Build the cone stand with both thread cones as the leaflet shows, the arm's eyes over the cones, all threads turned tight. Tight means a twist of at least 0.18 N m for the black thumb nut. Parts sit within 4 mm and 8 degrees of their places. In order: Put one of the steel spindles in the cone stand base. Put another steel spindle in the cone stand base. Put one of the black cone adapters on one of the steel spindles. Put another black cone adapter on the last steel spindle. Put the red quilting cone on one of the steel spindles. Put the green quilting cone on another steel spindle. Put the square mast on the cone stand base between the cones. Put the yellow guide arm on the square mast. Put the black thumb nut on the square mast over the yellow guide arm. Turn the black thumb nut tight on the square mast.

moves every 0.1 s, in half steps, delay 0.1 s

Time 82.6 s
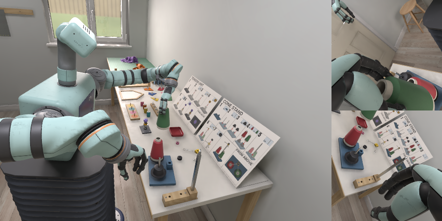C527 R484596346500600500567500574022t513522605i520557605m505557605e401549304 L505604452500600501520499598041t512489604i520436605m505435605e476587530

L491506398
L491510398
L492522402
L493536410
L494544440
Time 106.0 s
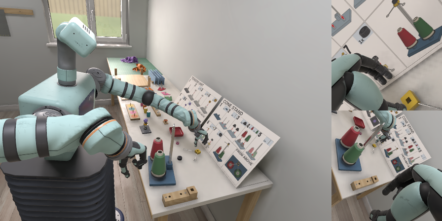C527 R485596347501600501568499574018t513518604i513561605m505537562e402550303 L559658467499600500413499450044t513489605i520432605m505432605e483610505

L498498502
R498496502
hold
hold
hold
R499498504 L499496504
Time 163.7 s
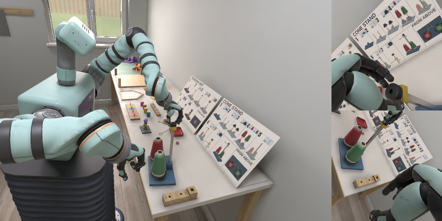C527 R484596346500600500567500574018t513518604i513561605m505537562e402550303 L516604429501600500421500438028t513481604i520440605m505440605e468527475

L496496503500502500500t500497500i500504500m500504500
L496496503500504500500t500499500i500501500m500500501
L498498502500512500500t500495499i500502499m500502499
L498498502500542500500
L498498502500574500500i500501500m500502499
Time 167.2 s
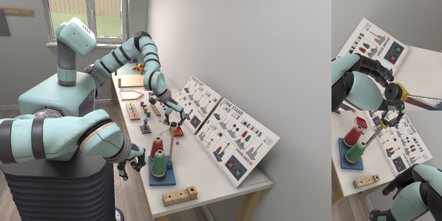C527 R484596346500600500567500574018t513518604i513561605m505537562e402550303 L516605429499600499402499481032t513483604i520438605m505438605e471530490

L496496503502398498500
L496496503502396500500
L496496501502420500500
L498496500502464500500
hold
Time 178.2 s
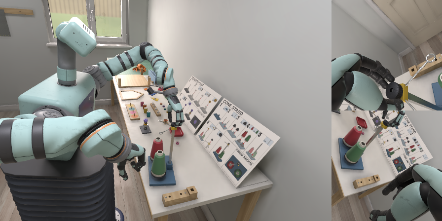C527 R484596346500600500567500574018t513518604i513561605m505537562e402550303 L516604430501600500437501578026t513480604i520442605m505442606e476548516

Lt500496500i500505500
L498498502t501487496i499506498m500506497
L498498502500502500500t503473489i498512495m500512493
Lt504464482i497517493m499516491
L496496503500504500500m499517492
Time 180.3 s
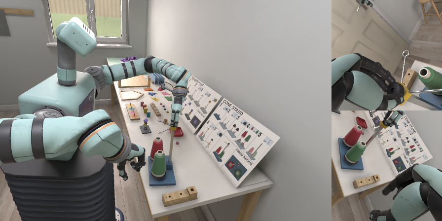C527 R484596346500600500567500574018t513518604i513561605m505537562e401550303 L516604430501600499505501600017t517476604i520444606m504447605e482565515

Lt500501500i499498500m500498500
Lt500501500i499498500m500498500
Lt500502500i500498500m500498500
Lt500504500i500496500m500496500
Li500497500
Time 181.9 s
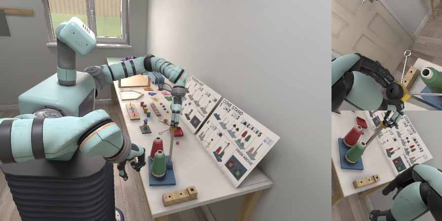C527 R484596346500600500567500574018t513518604i513561605m505537562e402550303 L516605429500600500483500598030t513482604i520439606m505439605e480561517

L494496501500412500500
L494494501498416500500
L496494501498448498500
hold
hold
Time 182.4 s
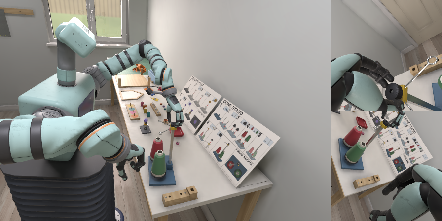C527 R484596346500600501567500574018t513518604i513561605m505537562e402550303 L516604429500600500432501574031t513482604i520439606m505439605e475545515

L501498504
Lt500498500i500504499m500503500
Lt500495500i500507499m500505500
Li500506500m500505500
Lt500496500i500504500m500505500
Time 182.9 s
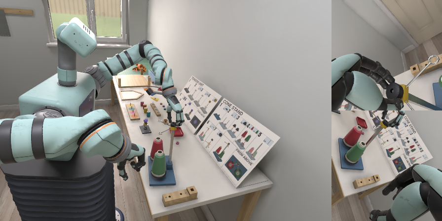C527 R484596346500600500567500574018t513518604i513561605m505537562e402550303 L516604429500600500432500574024t513480604i520444605m505442605e475545515

Lt500501500i500499500m500505500
Lt501489497i499505498m500505498
Lt502477492i499511496m500509495
Lt502475491i499511496m500509495
L496496503500504500500t502474490i498513496m500511495
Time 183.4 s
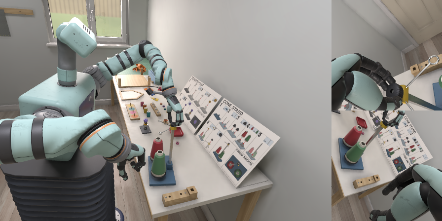C527 R484596346500600500567500574018t513518604i513561605m505537562e402550303 L516605429500600500432500574018t513477604i520446605m505446605e475545515

L496496503500520500500
L496496503500536500500t503474489i498514495m499512494
L498496502500544500500t503471487i498516494m499514493
L496496503500546500500t502468485i497518493m499516493
L496496501500544500500t500466483i497520492m500516492
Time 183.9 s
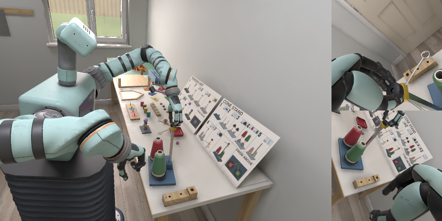C527 R484596346500600500567500574018t513518604i513561605m505537562e401550303 L516605429500600500455500589017t517476604i520445605m504447604e477551517

L496496501500542500500t498466483m500514493
L494496501500526500500t495468484i498519492
L494496501t494469485i498518493m500512494
L496496503500502500500t493471487m501511495
Lt492472488i499517494
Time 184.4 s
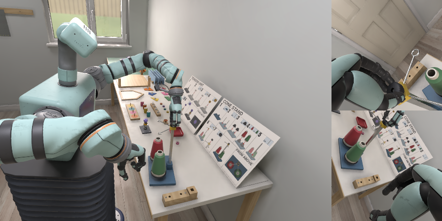C527 R484596346500600500567500574018t513518604i513561605m505537562e401550303 L516604429500600500477500597017t520476604i520445605m504448604e479558518

Lt492473488m501510495
Lt491473488i498516494
Lt497480493i499512496m500508496
Lt498493498i500504499m500503499
Lt501500500i500499500m499500500
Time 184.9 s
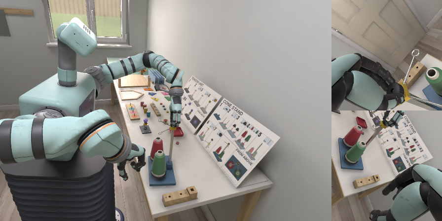C527 R484596346500600500567500574018t513518604i513561605m505537562e401550303 L516604429500600500477500597018t519476604i519445605m505447605e479558518

Lt500501500i500499500m500499500
Lt499501500i500498500m500498500
Lt499502500i500498500m500498500
Lt499504500i500496500m500496500
Li500498500
Lt498503500m500497500
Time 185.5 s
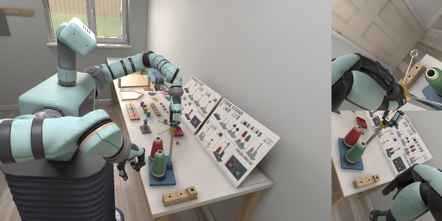C527 R484596346500600500567500574018t513518604i513561605m505537562e401550303 L516604429500600500478500598025t519480604i519441605m505444605e480559518

Lt496501500
Lt496500500
Lt496500500
Lm501499500
hold
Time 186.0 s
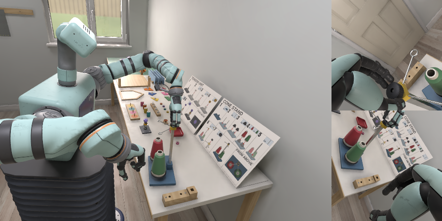C527 R484596346500600500567500574018t513518604i513561605m505537562e401550303 L516604429500600500478500598029t513482604i519440605m505440605e480559518

hold
L496498503500488500500i501499500m500499500
L496498503500474500500
L496496501500448500500i500499500
L496496501500422500500
L494496501500412498500
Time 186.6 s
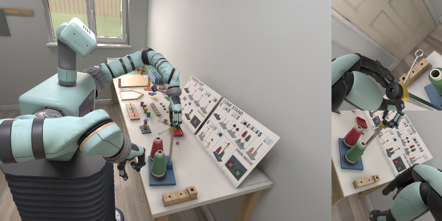C527 R484596346500600500567500574018t513518604i513561605m505537562e401550303 L516605429500600500449500586031t513482604i520439605m505439605e476548516

L494496501500416498500
L498496502500448498500
L500496502500482498500
hold
hold
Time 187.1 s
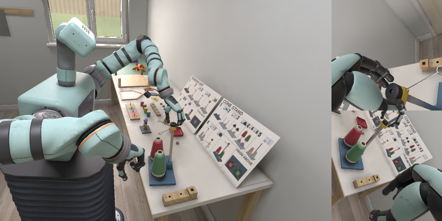C527 R484596346500600500567500574018t513518604i513561605m505537562e402550303 L516604429501600499415501552031t513482604i520439605m505439605e473539510

Lt499498500i500503500m500502500
Lt499496500i500505500m500505500
L496498501t500496500
Lt500496500i500505500m500505500
Lt500496500i500505500m500505500
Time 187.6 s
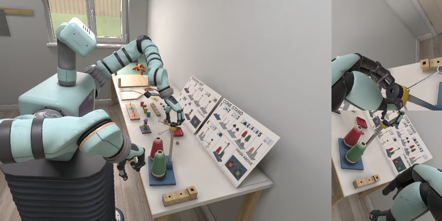C527 R484596346500600500567500574018t513518604i513561605m505537562e402550303 L515604429501600500415501552022t513479604i520444605m505444605e473539510

Lt500495499i500503499m500503499
L496498503500502500500t502480493i499509497m499508496
L496498503500506500500t504467485i498515494m499514493
L498496502500520500500t504464482i497518493m499517492
L498496502500536500500t504465482i497520492m500518491
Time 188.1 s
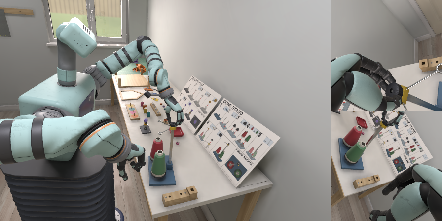C527 R484596346500600500567500574018t513518604i513561605m505537562e402550303 L516605429501600500419500558017t514475604i520445605m504445605e473540511

L496496503500542500500
L496496503500544500500t501465482
L494496501500546500500t497466484i497519493m497516493
L492496499498542500500t495468485i497517494m496515494
L492496499498526500500t495470486m497513494
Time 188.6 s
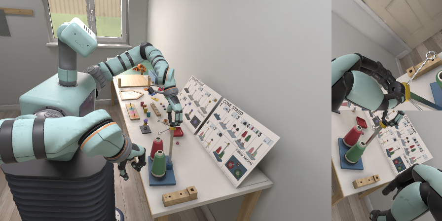C527 R485596346500600500567500574018t513518604i513561605m505537562e401550303 L516605429501600500445500584017t519476604i521445605m507447605e475548516

Lt494473489i496516495m499512495
Lt493476490i497515495m500511495
Lt492477491i497515495m500510496
Lt496483495i499511497m500508497
Lt498494499i499504499m501503499
Lt501500500i500499500m501499500
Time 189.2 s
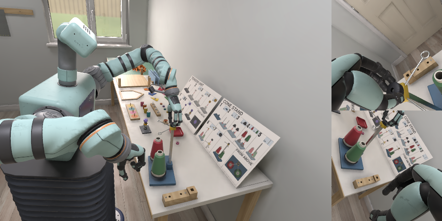C527 R484596346500600500567500574018t513518604i513561605m505537562e401550303 L516604429501600499452501588017t518476604i520444606m504447605e476551518

Lt500501499m500498500
Lt500501499i500498500m500498500
Lt499502500i500498500m500498500
Lt499505500i500496500m500495500
Lt496504501i500498500m501495500
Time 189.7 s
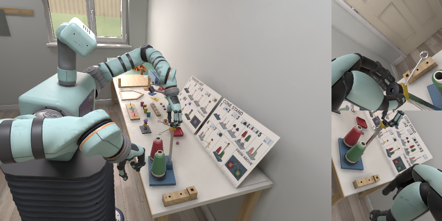C527 R484596346500600500567500574018t513518604i513561605m505537562e401550303 L515604429501600499452501588023t519478604i520441606m504443605e476551518

L498498502t496503501m501496500
Lt496501500m501499500
Lt497500500
hold
hold
Lt499495500i500506499m500505500
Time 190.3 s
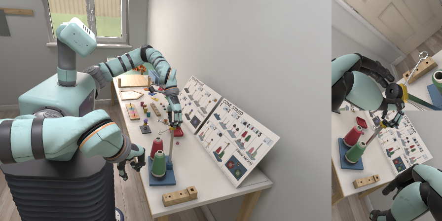C527 R484596346500600500567500574018t513518604i513561605m505537562e402550303 L515605429501600499452501588030t513482605i520439606m505439605e477551518

L496496503
Lt500498500i500502500m500502500
Lt500496499i500502500m500501499
Lt501492498i499504499m500503499
L498496500500498500500t501489497i499506498m500505498
L498496502500494500500t501491498e497488494
L500496502500488500500t500491498
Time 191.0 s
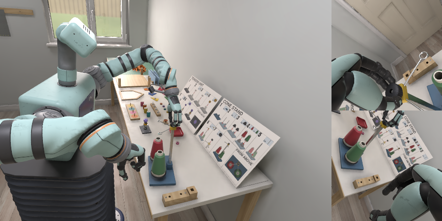C527 R484596346500600500567500574018t513518604i513561605m505537562e401550303 L515604429501600500451501587020t513476604i520445605m505443605e476550517

L500496502500486500500m500505499
L500496502500488500500
L503496504500488500500
L503496504500488500500
hold
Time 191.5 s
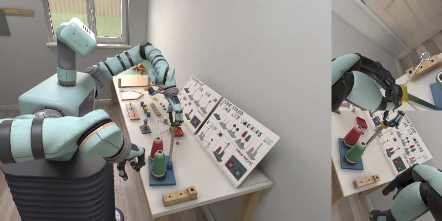C527 R484596346500600500567500574018t513518604i513561605m505537562e402550303 L516604429500600500442500581020t512477604i520445605m505444605e475547516

Lt502490497
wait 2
Lt501495499i500502500m500503499
L498496502500498500500t500500501i500501500m500501500
Lt500501500i500499500m500499500
Lt500501500i500498500m500498500
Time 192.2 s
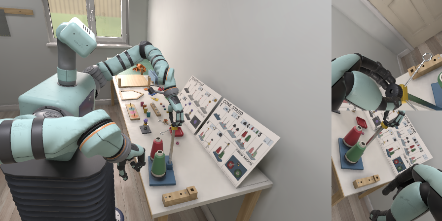C527 R484596346500600500567500574018t513518604i513561605m505537562e402550303 L517604429500600500439500579021t511477604i520445605m506443605e475546515

Lt500502500i500497500m500497500
Lt500503500i500497500m500497500
Lt501508500i500492500m500493500
hold
hold
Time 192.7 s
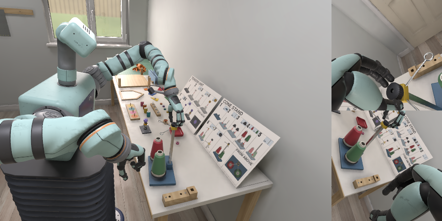C527 R484596346500600500567500574018t513518604i513561605m505537562e402550303 L517604429500600500439500579036t512485605i520437605m506436605e475546515

hold
Li500499500
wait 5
L496490503
L496478503
L491460506
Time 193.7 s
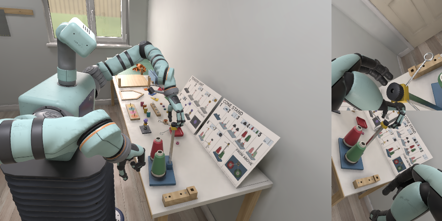C527 R484596346500600500567500574018t513518604i513561605m505537562e402550303 L517603429500600500439500579039t512487604i520435605m506434605e475546516

L478444514
L460440527
L440444539
L436454541
L447466535
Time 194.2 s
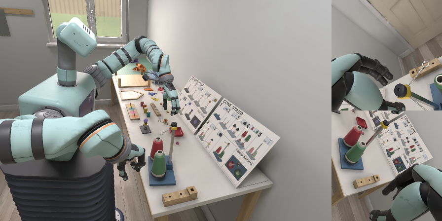C527 R484596346500600501567500574018t513518604i513561605m505537562e402550303 L507589436501600500439501579039t512487604i520435605m506434605e464539525

L467480522
L488490510
L496496503
hold
hold
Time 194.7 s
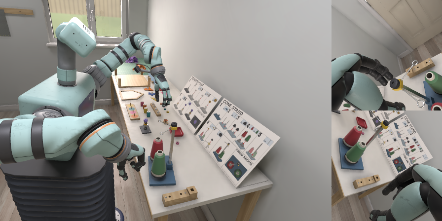C527 R484596346500600500567500574018t513518604i513561605m505537562e402550303 L501586440500600500439500579039t512487604i520435605m506434605e461538528

hold
hold
hold
hold
hold
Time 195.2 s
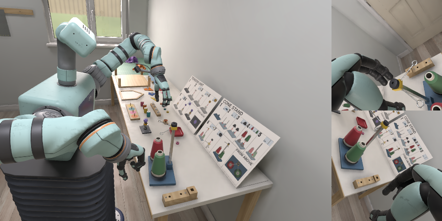C527 R484596346500600500567500574018t513518604i513561605m505537562e402550303 L501586440500600500439500579039t512487604i520435605m506434605e461538527

hold
hold
hold
hold
hold
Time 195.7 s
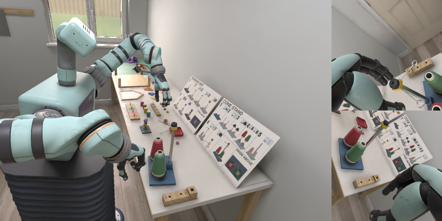C527 R484596346500600500567500574018t513518604i513561605m505537562e402550303 L501586439500600500439500579039t512487604i520435605m506434605e461538527

done
